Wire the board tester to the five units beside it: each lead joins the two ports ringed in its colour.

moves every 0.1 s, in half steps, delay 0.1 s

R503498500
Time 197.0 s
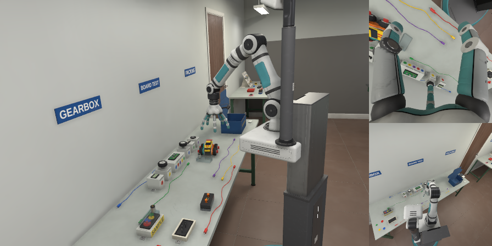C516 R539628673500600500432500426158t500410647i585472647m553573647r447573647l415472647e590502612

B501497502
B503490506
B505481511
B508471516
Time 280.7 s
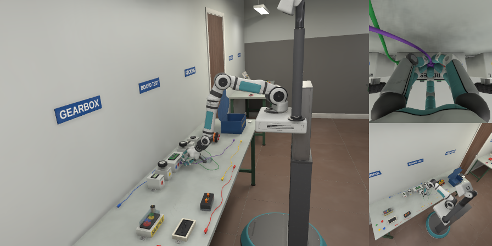C516 R483697691434571526425443466014t500485647i515496647m509512647r491512647l486496647e555555674

Rt500512494i483505490m491487491r510487491l515505491
Rt500513493i482505489m490486490r510487490l516505490
Rt500510495i485504492m492490493r508489493l512504493
Rt500510494i484504490m492489492r508488492l513504492
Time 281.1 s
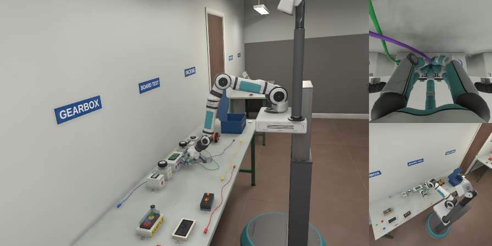C516 R483696691434571526426443466007t500488645i513497646m507509645r494509645l491497644e555555674

Rt500511494i483504490m491488491r508488491
Rl514505491
R498500504
R494498505
R488496507
R485494510
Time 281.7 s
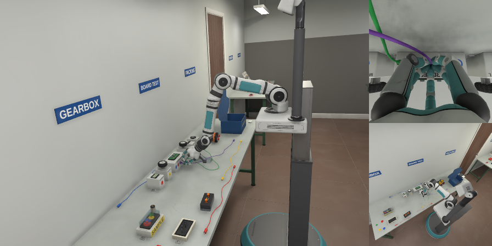C516 R483696691434571525425443466006t500487646i513498646m507508644r495508644l492496644e555555674

R486494509
hold
hold
R494498505
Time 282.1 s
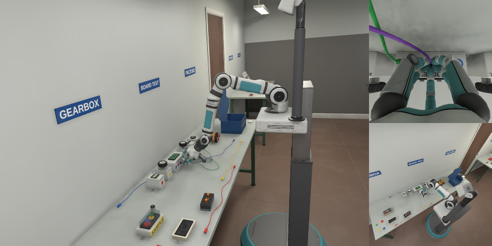C516 R482696692435571525425444466005t500487646i514498646m507508644r495507643l492495644e555554675

R497498503
R493498504
R488496507
R482492510
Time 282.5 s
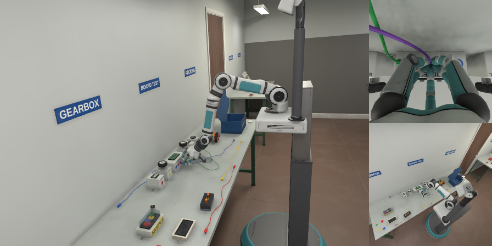C516 R482696692435571525425444466005t500487646i514498646m507508644r496507643l493495644e555554675

R476492512
R478494511
R482492510
hold
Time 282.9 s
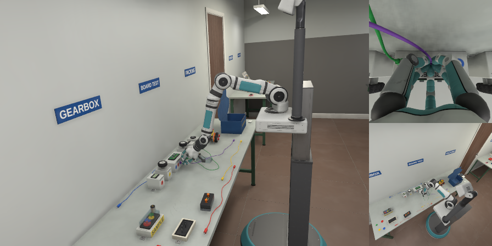C516 R481696692435572525425444466005t500487646i514497646m507507644r496506643l493495643e555555675

R485492507
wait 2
R494492505t500510494i484504490m492492493r505493494l508505494
R501492502t500501497i494500495m498501498r499501499l498502499
R503494500t500491500i506496500m505511502r492511503l486498503
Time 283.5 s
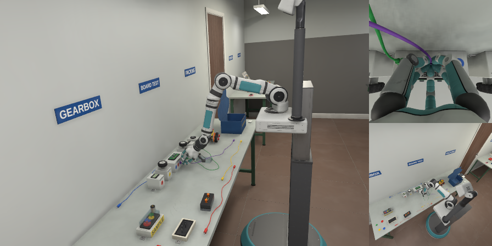C516 R481696692435572525425444466005t500486646i514497646m507507644r496507643l493495643e555554675

R503492500t500488501i510495501m508514503r490514504l483496504
R510490500t500488501i511495501
R513488497t500494500i507497500l492498501
R510486497t500499500i503499500
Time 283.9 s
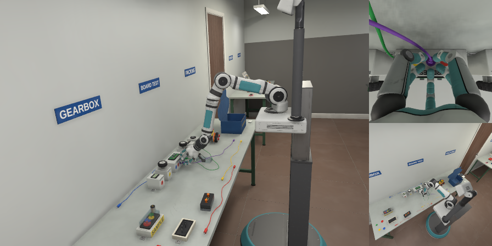C516 R482694692434571526425443466034t500474647i524492646m514520646r486520647l478492647e555553675

R509482498r499501500
R512470498i499500500
R516456500
R531440506500504500500
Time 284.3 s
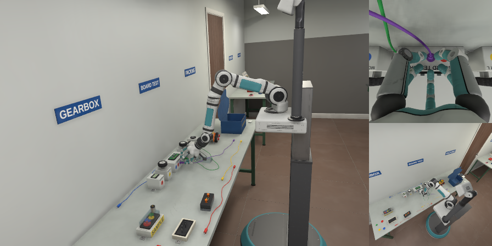C516 R484689691434571526425443466036t500474647i525492646m515521647r485521647l475492646e558546674

R545428517500508500500
R558438535500514500500
R567458553499520498500
R572478565499524498500
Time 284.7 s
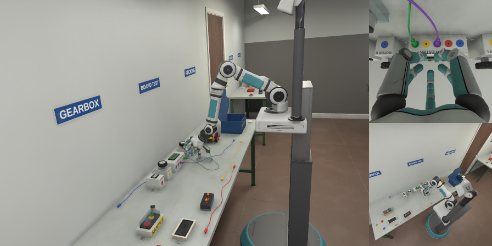C516 R495676697437571531423443472036t500474647i524492646m515521647r485521647l475492646e566533677

R571492571500526500500
R570498572500530500500
R570498572499534498500
R569498570500534497500
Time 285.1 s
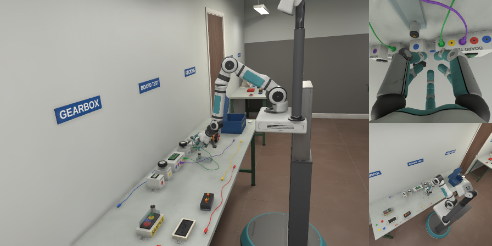C516 R510674712445572542418443489036t500474647i524492646m515521647r485521647l475492646e569530683

R567498569500536497500
R566498567499536498500
R563498567499536498500
R562498566499536498500
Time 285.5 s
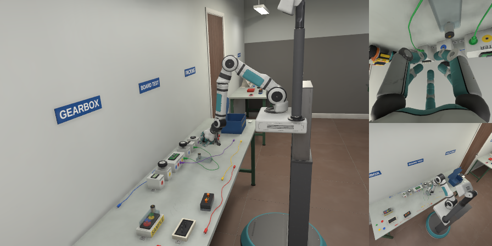C516 R525674728459573555418445512036t500474647i524492646m515521647r485521647l475492646e571528690

R562498563499536498500
R562498563499536498500
R561498564499536498500
R561498564500536500500
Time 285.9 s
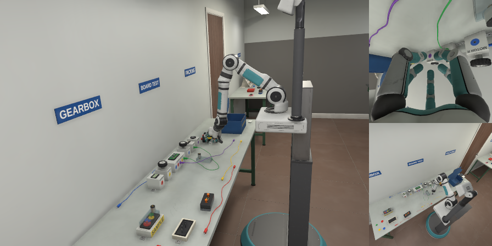C516 R539674742476574563424446535036t500474647i524492646m515521647r485521647l475492646e574528697

R561498564500534500500
R562498566497534500500
R564498569497536500500
R566498570499536498500
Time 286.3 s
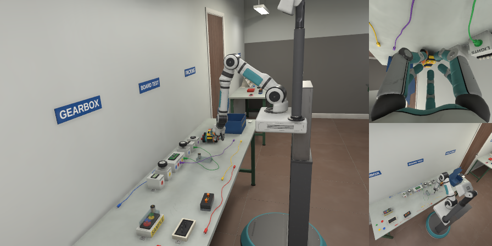C516 R553674757493575565436447555036t500474647i524492646m515521647r485521647l475492646e579528706

R569498570499534498500
R570498572500532500500
R570498572500532500500
R570498572498528501500
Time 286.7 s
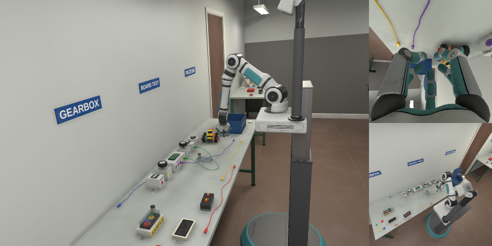C516 R568674773511576564452447570036t500474647i524492646m515521647r485521647l475492646e585529716

R566498570498524501500
R556498558500520500500
R544498544500514500500
R531496531500508500500
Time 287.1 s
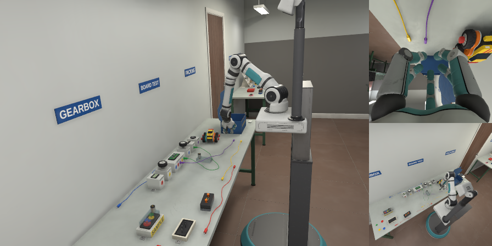C516 R582674787521577561465448578036t500474647i524492646m515521647r485521647l475492646e592530725

R522496521502506499500
R510498510
R504498502500500500500
R502498499
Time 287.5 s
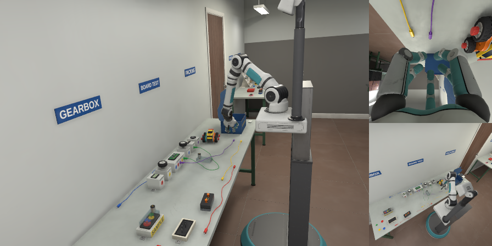C516 R585674792523577560468448579036t500474647i524492646m515521647r485521647l475492646e594530726

hold
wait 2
R500500497
hold
R500498497
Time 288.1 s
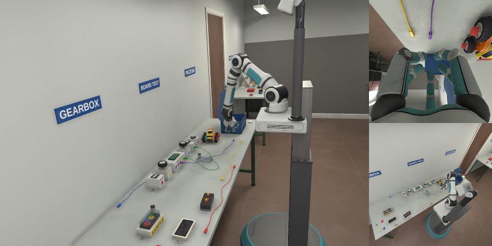C516 R585674791523577560468448579036t500474647i524492646m515521647r485521647l475492646e593530726

hold
hold
hold
R505508506
R508522516500502500500
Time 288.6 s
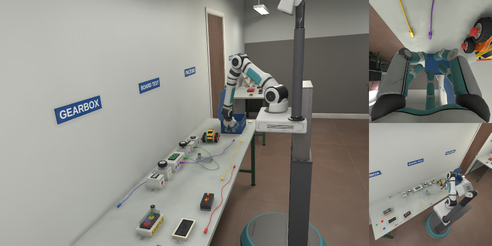C516 R585674791523577560468448579036t500474647i524492646m515521647r485521647l475492646e593531727

R514538530500504500500
R520552543500506500500
R522566549500506500500
R521570550500506500500
